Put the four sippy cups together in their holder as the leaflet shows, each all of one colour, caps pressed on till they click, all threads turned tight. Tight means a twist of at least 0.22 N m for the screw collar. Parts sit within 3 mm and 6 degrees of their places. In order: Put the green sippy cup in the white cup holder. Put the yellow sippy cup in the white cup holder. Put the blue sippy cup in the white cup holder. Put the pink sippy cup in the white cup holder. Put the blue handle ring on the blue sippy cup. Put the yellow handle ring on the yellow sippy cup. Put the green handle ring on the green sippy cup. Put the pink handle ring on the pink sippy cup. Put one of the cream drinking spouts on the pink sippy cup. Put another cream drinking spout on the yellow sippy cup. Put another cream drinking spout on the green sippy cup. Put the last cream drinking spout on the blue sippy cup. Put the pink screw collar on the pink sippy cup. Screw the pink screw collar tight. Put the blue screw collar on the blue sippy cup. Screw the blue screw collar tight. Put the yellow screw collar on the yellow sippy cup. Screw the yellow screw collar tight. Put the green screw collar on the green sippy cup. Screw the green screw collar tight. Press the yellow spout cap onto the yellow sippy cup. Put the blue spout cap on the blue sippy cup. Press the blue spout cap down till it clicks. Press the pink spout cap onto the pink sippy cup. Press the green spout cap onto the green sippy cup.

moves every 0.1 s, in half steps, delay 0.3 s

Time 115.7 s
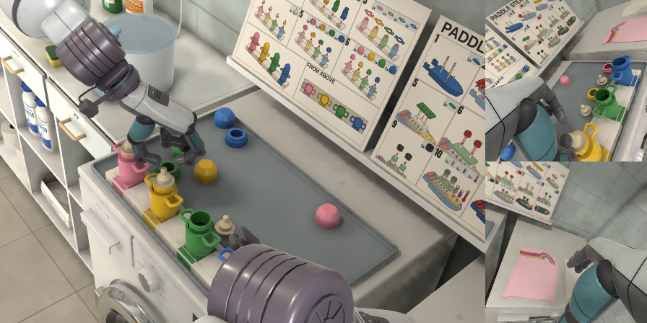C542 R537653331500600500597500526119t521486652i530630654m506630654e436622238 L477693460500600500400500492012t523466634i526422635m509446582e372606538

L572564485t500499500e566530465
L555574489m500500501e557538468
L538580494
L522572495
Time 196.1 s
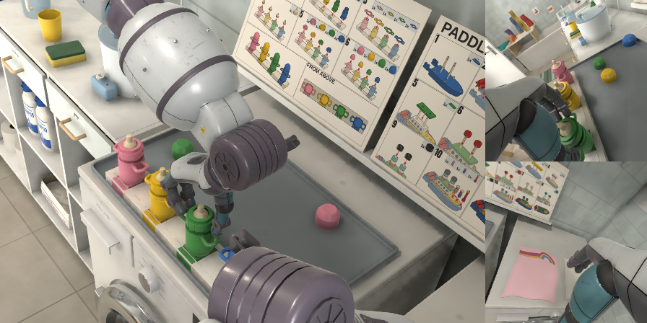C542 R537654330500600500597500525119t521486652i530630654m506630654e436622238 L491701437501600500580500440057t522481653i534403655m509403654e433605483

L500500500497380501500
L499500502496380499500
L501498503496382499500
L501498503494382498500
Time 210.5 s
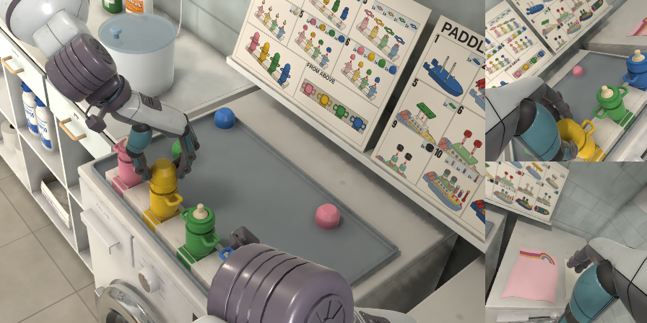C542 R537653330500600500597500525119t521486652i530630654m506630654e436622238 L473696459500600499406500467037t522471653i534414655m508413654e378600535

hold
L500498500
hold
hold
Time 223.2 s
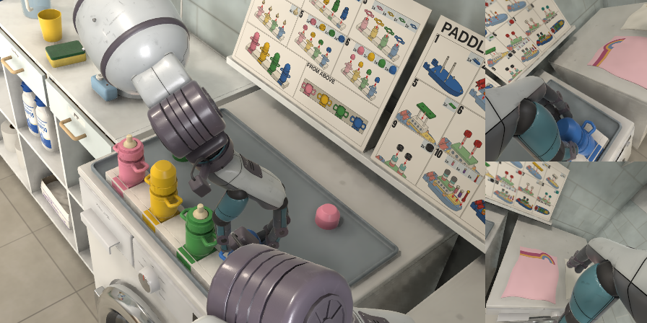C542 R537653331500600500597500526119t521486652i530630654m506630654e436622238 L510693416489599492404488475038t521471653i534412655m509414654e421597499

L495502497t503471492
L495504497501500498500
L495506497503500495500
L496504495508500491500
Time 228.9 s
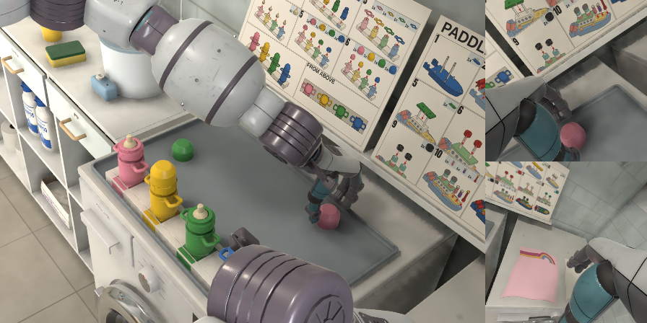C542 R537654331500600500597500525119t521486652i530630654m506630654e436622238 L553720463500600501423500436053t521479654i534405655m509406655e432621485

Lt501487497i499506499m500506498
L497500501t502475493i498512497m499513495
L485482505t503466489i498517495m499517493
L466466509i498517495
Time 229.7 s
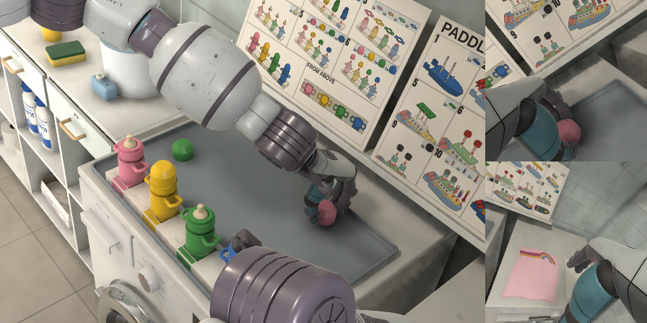C542 R538654331500600500597500526119t521486652i530630654m506630654e436622238 L550720463500600501423501436035t521470652i534414654m508414654e431620488

L396460523496502507500t503472492i498515496m499515495
L398462521496504507500t503474493i498514497m499514496
L396460523496504507500t503475493i498513497m500513496
L395460522t503476494e423464562
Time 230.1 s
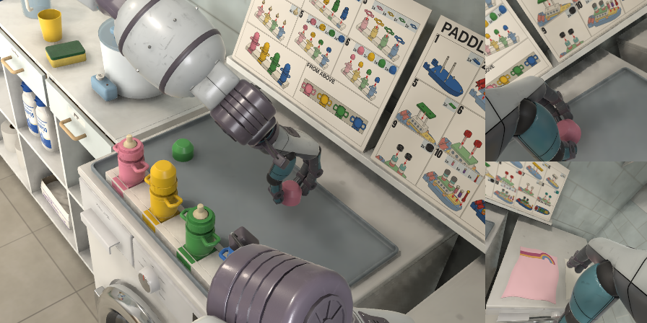C542 R537653331500600500597500526119t521486652i530630654m506630654e436622238 L530712467499600499422499438035t521470653i534415654m509414654e418609505

L395460522496502507500t503477494i498512497m500512496e422464557
L395460522497502508500t503478494
L395460522497504508500i498511497
L395460522496504507500
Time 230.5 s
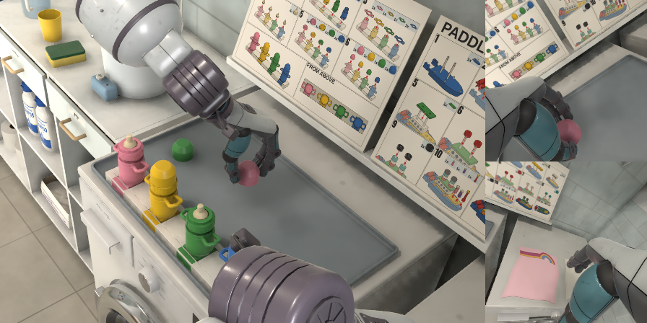C542 R537654331500600500597500526119t521486652i530630654m506630654e436622238 L510704472497600497420496440035t521470653i534415655m509414654e403602520

L396460523t503476494i498512497
L396460523497502505500e401484545
L396460523496502507500t503474493i498513496m499513495
L398464521496502507500
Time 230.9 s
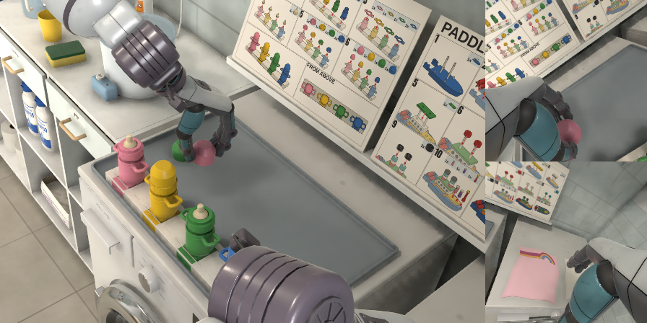C542 R537654330500600500597500526119t521486652i530630654m506630654e436622238 L485694476494600495419492442036t521471653i534414654m509414654e379597534

L406482519498502506500i498513497
L420502517498502506500t503473493i498514497m499513496
L452528511t504471492m500514495
L482544505498502503500
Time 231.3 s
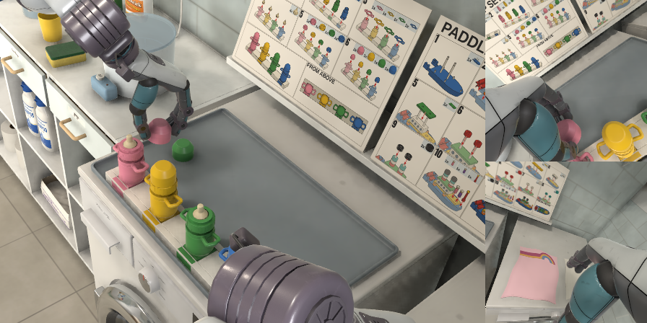C542 R537654331500600500597500526119t521486652i530630654m506630654e436622238 L467687480492599493419489443035t521471653i534415654m509415654e363596540

L500536500t503472492
Lt503473492
Lt503473493m499513496
hold
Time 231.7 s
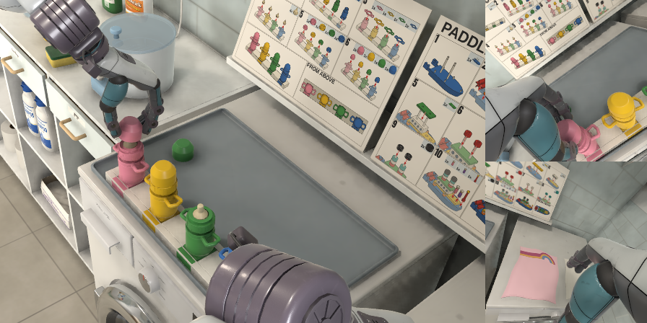C542 R537653331500600500597500525119t521486652i530630654m506630654e436622238 L456692483490599492418487444036t522471653i534414655m509414654e354601543

L499500502
hold
hold
L502500501t502473493i498514497
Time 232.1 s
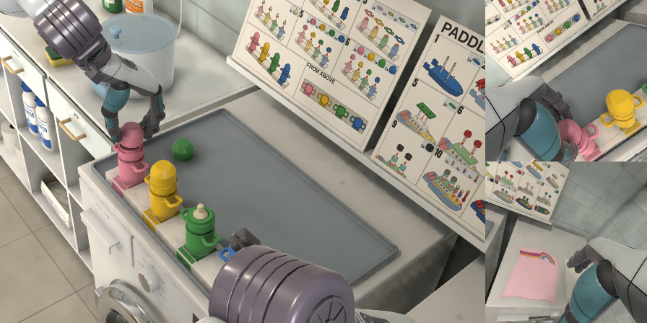C542 R537654331500600500597500526119t521486652i530630654m506630654e436622238 L456693482489599492418486444037t522472653i534414655m509414654e354601543

Lm500513496
hold
Lt502474493
hold
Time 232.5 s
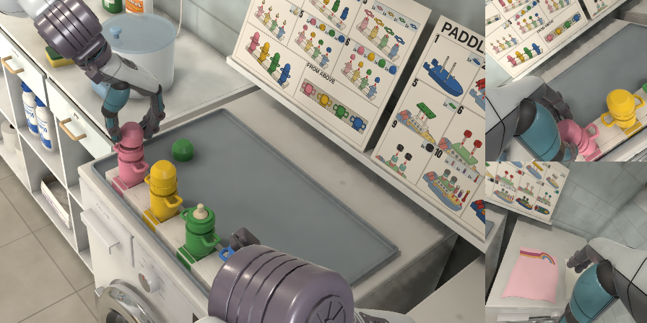C542 R537654331500600500597500526119t521486652i530630654m506630654e436622238 L456693483489599492418486444037t522472653i534414655m508414654e354601543

L500504500
L498506499499500497500t502475494i498513496m500512496
L497508498
L495506497
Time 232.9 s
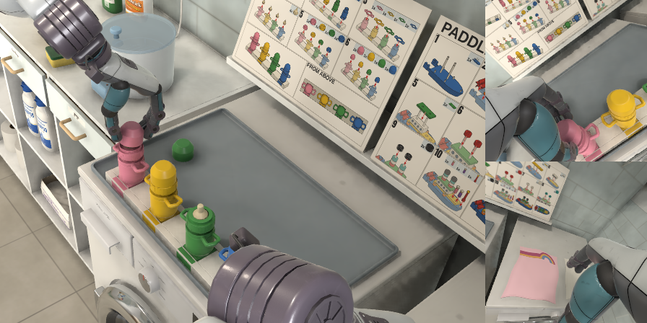C542 R537654331500600500597500526119t521486652i530630654m506630654e436622238 L456693483489599492418486444037t521472653i534414655m509414655e354601543

L496504495t503474494m500513496
L496504495t503472493i498514497
L495506497501500498500
L495508497504500493500
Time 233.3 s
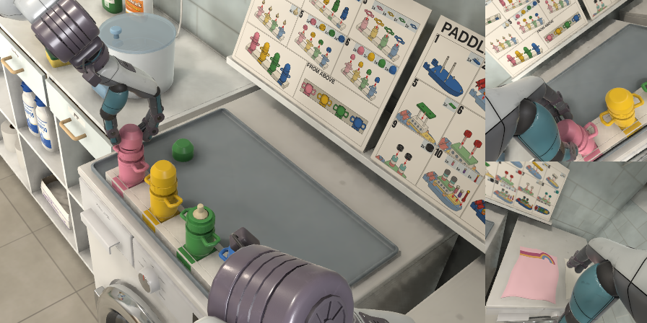C542 R537654331500600500597500526119t521486652i530630654m506630654e436622238 L455694482491599491418487444037t521472653i534414654m509414655e353602544

L495510497510500488500
L495510497513500484500
L497514498510500488500
L498520499
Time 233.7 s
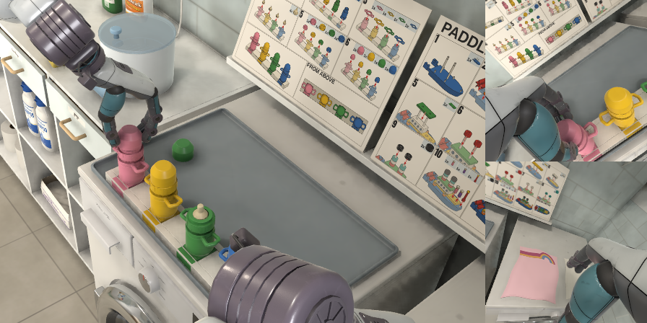C542 R537654331500600500597500526119t521486652i530630654m506630654e436622238 L455694482496600495418494444037t521472653i534414655m509414655e353603544

L500524500501500498500t503474493i498513496
L499528502
L499530502t503472493m500513496
Lt503469491i498514497m500514495
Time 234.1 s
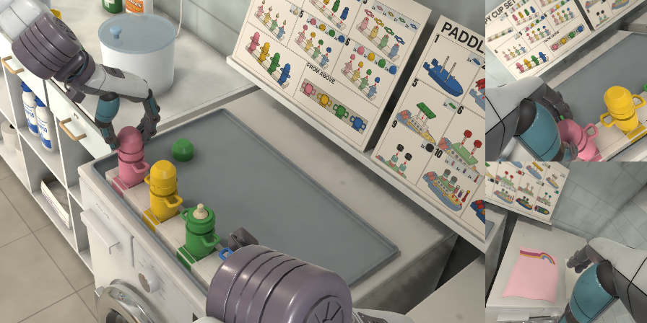C542 R537653330500600500597500526119t521486652i530630654m506630654e436622238 L455695482502600500417502444037t521472653i534415654m509414654e353605544

L499516502t504465490i498516496m499516495
L499506502t504465489i498517496m499517494
L502500501
L502494501
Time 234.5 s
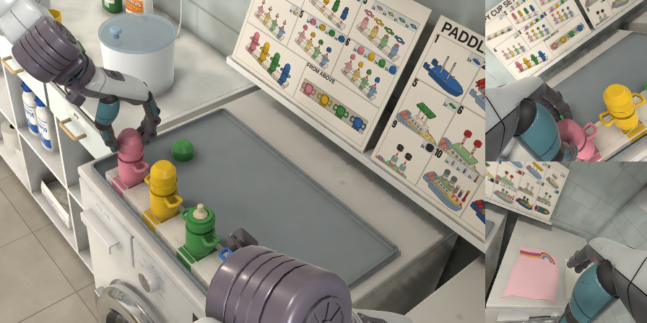C542 R537654330500600500597500526119t521486652i530630654m506630654e436622238 L455697482502600500417502444037t521472653i534414654m509414654e353605544

L500490500
Lt503467490i497516496m500516495
Lt503468491
Lt503470491i497515496m500515495
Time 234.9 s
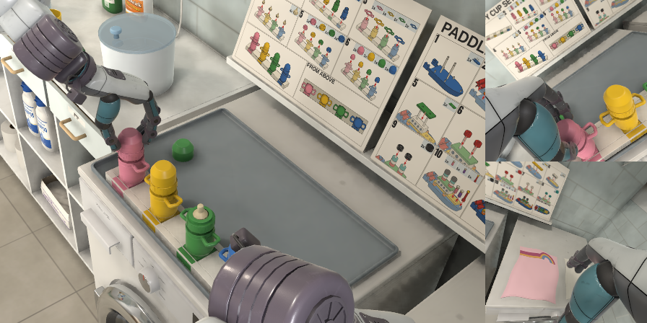C542 R537654331500600500597500526119t521486652i530630654m506630654e436622238 L455696482501600500417501444037t521471653i535414655m508414654e353605544

Lt503471492
Lt503472492i498514496m500514495
Lt503473493
L498498499
hold
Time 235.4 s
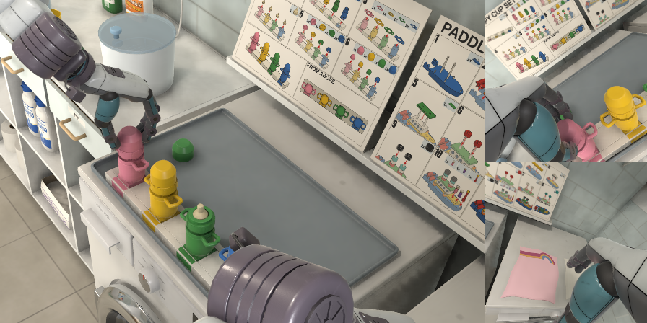C542 R537654331500600500597500526119t521486652i530630654m506630654e436622238 L455695482502600500417501444037t521472653i534414655m508414654e353605544

hold
Lt503471493
hold
L500502500t502477495i499511498m500511497
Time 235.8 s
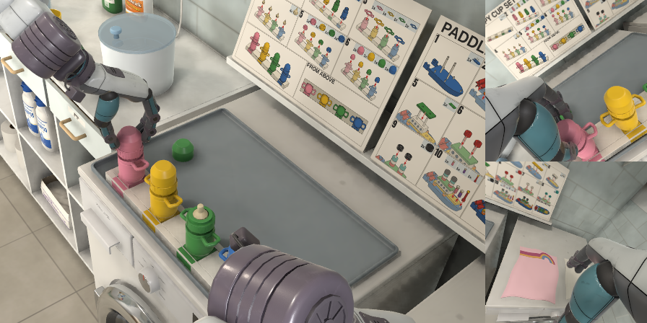C542 R537653331500600500597500526119t521486652i530630654m506630654e436622238 L455695482502600500417501444037t521472653i534414654m508414654e352605544

L500506500t501492498i499504499m500504499
L500510500t500500499i500499500m500499500
L500508500t500501500
L500504500i500499500m500499500
Lt500501500
Lt500502500i500497500m500497500
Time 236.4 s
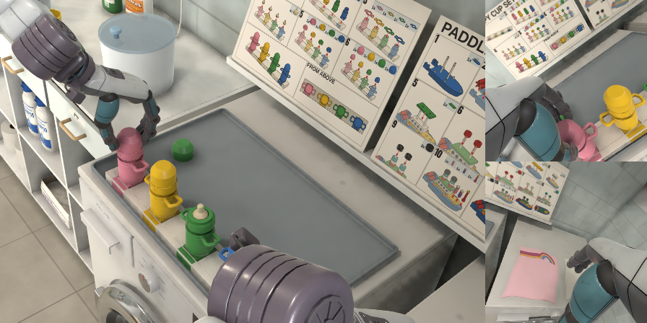C542 R537654331500600500597500526119t521486652i530630654m506630654e436622238 L455696482502600500417501444041t521474653i534413655m508413654e353606544

L500500500t500506500i499493500m500493500
Lt500508500i499490500m500489500
Lt500508500i500491500
L500494500i500495500
L502472501t501502500
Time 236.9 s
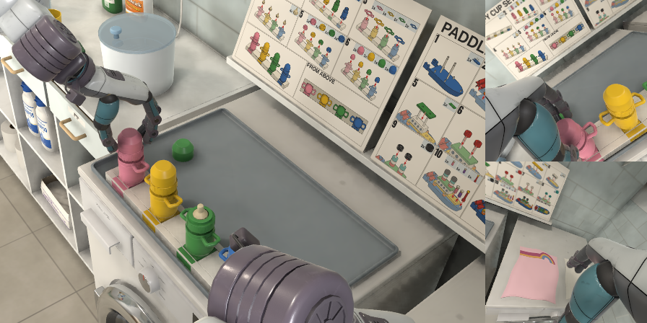C542 R537654331500600500597500526119t521486652i530630654m506630654e436622238 L455696482502600500417501444050t521478653i534407655m508407654e353606544

L506448506500498500500m501500500e491476499
L521434523500494500500
L539440542501492503500
L558470565501488503500
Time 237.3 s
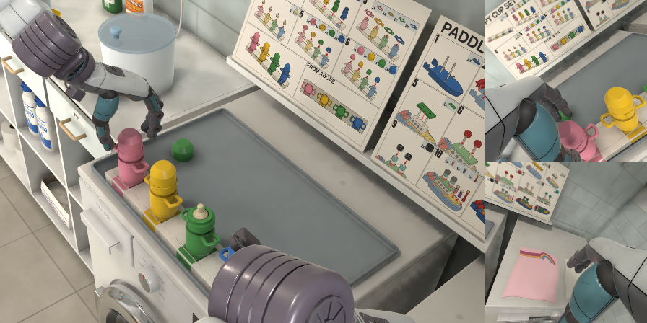C542 R537654331500600500597500526119t521486652i530630654m506630654e436622238 L455691482502600500418501443063t521484653i534401655m509400654e351604544

L570506575502486501500
L571538578502486501500e536500493
L565552572500486500500
L553570558500488500500
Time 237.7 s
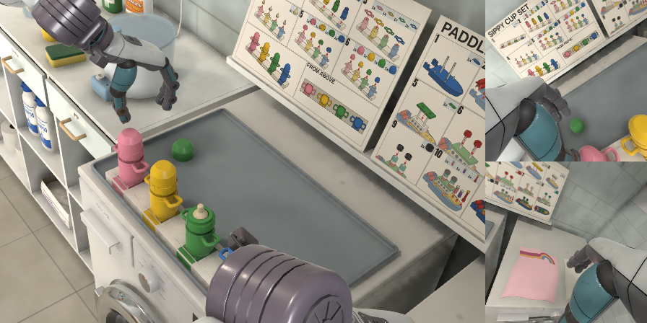C542 R537653330500600500597500525119t521486652i530630654m506630654e436622238 L464684491501600500421500438063t522484653i534401655m509401654e352600544

L538586544501490498500
L525592528e536530493
L513592516501498498500e534530491
L506584506e529528493
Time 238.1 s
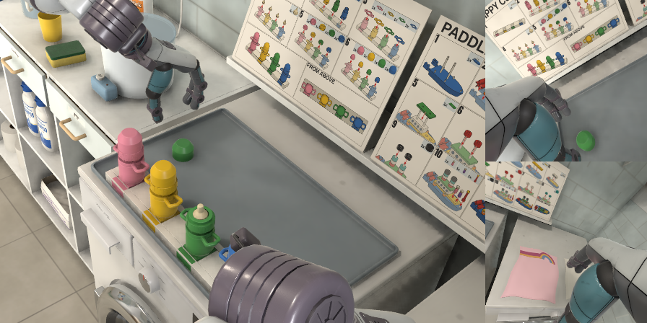C542 R537654331500600500597500525119t521486652i530630654m506630654e436622238 L476695505499600500427499431063t522484653i534401655m509401654e360602542

L501568503
L498538499
L497514501
hold
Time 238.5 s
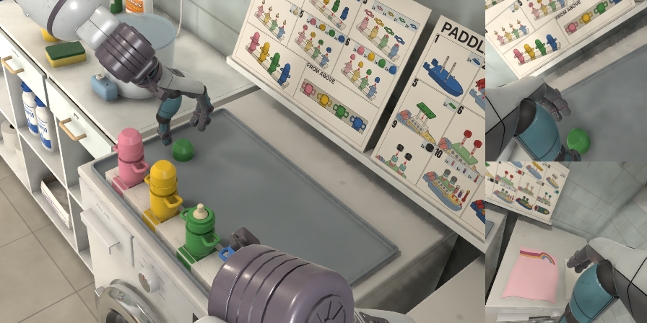C542 R537653331500600500597500526119t521486652i530630654m506630654e436622238 L479713508499600500428500430063t522484653i534401655m509401654e367608540

L500500500
L500504500t500498500i500502500m500502500
L502524501t500494500i500505500m500505500
L500544500t500491500i500509500m500508500
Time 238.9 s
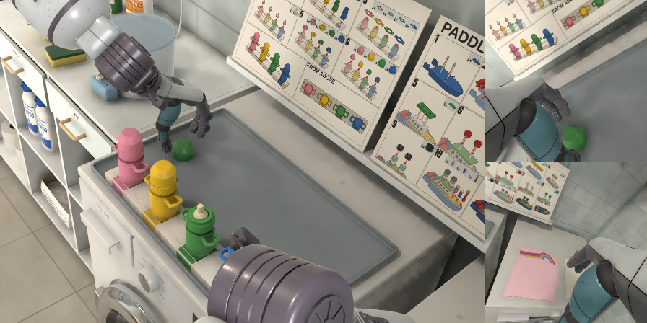C542 R537654331500600500597500526119t521486652i530630654m506630654e436622238 L478716508500600500428500430063t522484653i534401655m509401654e368610540

L500542500t500489500i500510500m500510500
L500524500t500489500i500511500m500511500
L502506501t500491500i500505500m500505500
L499504502t500501500i500501500m500501500
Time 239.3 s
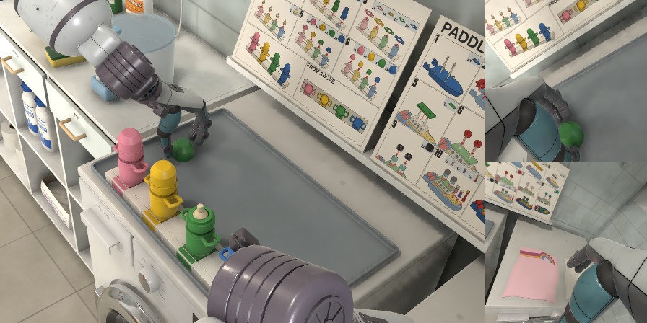C542 R537654331500600500597500525119t521486652i530630654m506630654e436622238 L478722508500600500428500430050t522477653i534407655m509407654e369612540

Lt501489497i499506498m499505498
L500498500t502476494i498513497m499512496
L498476499t503466489i498517495m499516494
L499448497e489474502
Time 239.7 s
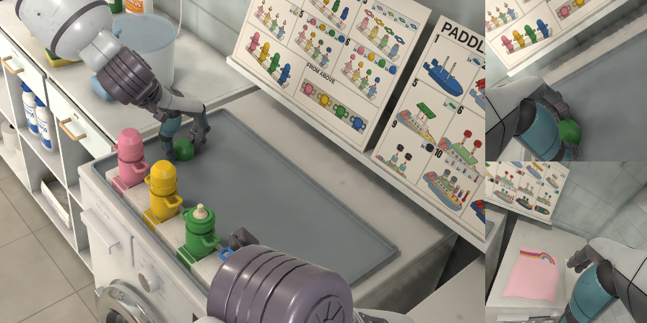C542 R537653330500600500597500526119t521486652i530630654m506630654e436622238 L479723508500600500428500430041t522474654i534413655m509412655e370613539

L501422491t503467490i498518495m499517494
L503410481500504500500
L506412461499506502500
L511422443498510503500t503469491i498516496m500515495
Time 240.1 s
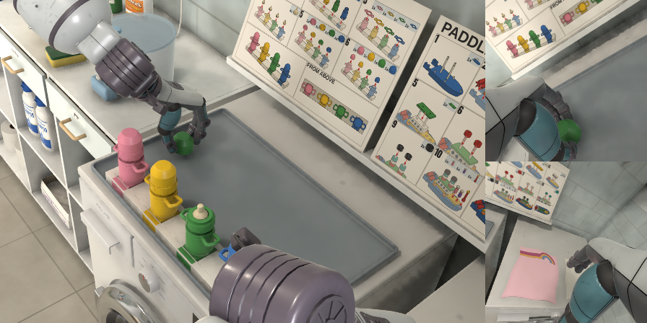C542 R537654331500600500597500526119t521486652i530630654m506630654e436622238 L479717508500600500429500430035t522470652i534414654m509414654e369611540

L517436423497514505500t503471491m500514495e529466485
L520450408497516505500t503473492i499515496e542466480
L521460399497518505500t502474493i499514497m500513496e550466475
L520464396496520507500t502475493m500512496
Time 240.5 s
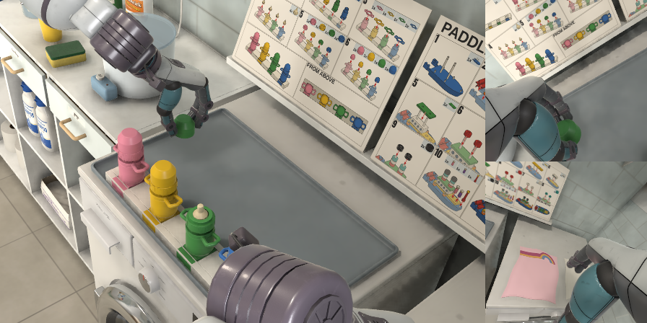C542 R537654331500600500597500526119t521486652i530630654m506630654e436622238 L480700499500600499425499434035t521470653i533415654m509415654e367605540

L521464394494520506500i498513497
L520466396495518504500t502477494m499512496
L520466396495518504500t502478495i498512497e557476464
L522466397495520504500m499511497e557472461
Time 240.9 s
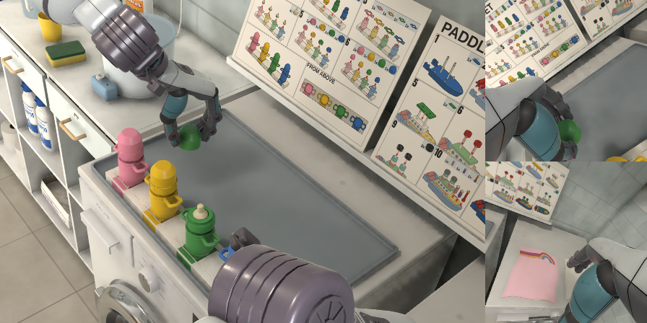C542 R537654330500600500597500525119t521486652i530630654m506630654e436622238 L485690476495600497416494446035t521470653i534415655m509414654e380597534

L522468394493520503500e555476460
L520478396493518503500i499511497e555484460
L519504409493516503500
L515540426495514504500t503478494m500510496
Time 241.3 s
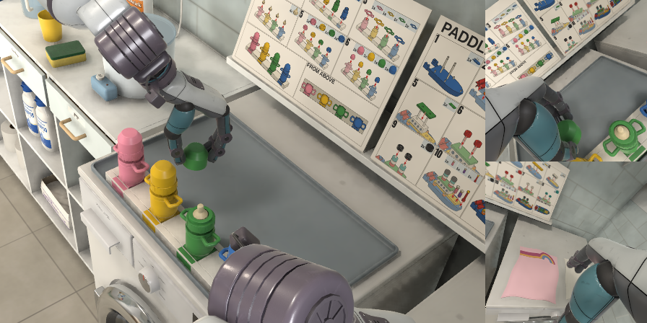C542 R537654331500600500597500526119t521486652i530630654m506630654e436622238 L488685457492600495411491456036t521471653i534415655m509415654e388593528

L511556454t503479495
L506554480497504501500
L501536496t503477494i498512497m499511496
Lt503475494
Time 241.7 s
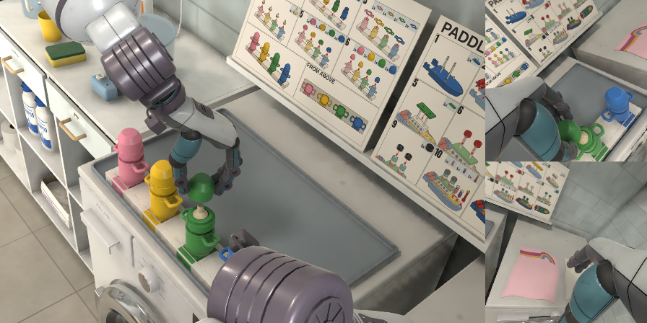C542 R537654330500600500597500525119t521486652i530630654m506630654e436622238 L492687439489599493407487466036t521471653i534415655m509415654e399593520

Lt503474493i498513497m499512496
hold
hold
L500504500498500499500
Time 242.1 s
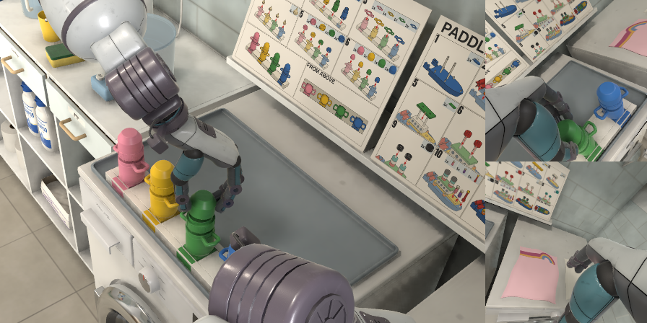C542 R537653331500600500597500526119t521486652i530630654m506630654e436622238 L492693438489599492406487467037t522472653i534415655m509414654e403597519

L500506500
L498506499498500499500
L497504498
L493504496
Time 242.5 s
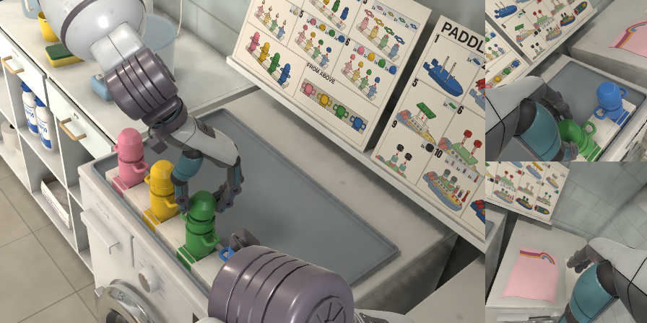C542 R537654330500600500597500526119t521486652i530630654m506630654e436622238 L492694438489599491406487467037t522472653i534414655m508414654e402597519

L493504496
L496506495503500495500
L497506498507500490500e503496495
L498504496512500486500
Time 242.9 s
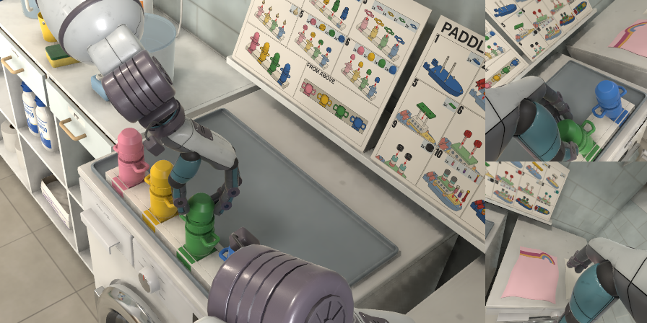C542 R537654331500600500597500526119t521486652i530630654m506630654e436622238 L491694437490599491406487467037t522472653i534414655m508414654e402598519

L498504496513500484500
L497516498509500489500
L501518503
L501520503
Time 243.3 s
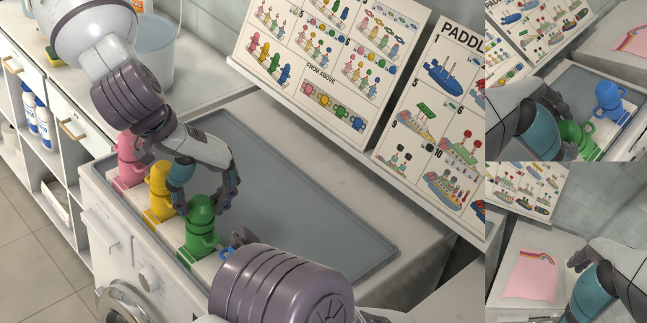C542 R537654331500600500597500526119t521486652i530630654m506630654e436621238 L491695437499600497406498467037t522472653i534414655m508414654e403598518

L499522502
L500522500t502471492i498515496m500513496
Lt502470492i498516496m500514495
L499512502t503469491m500515495
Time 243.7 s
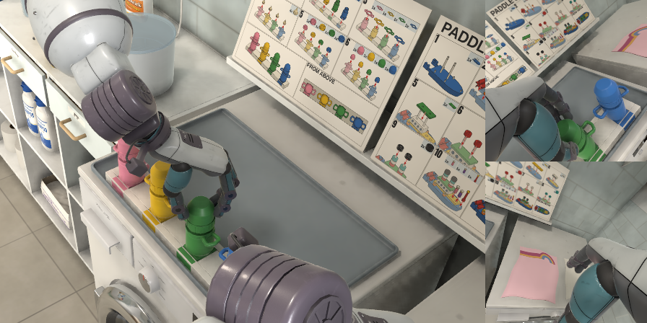C542 R537653330500600500597500526119t521486652i530630654m506630654e436621238 L491696437502600499406501467037t522472653i534414655m508414654e404599518

L499504502
L500498500
L500492500
L500492500
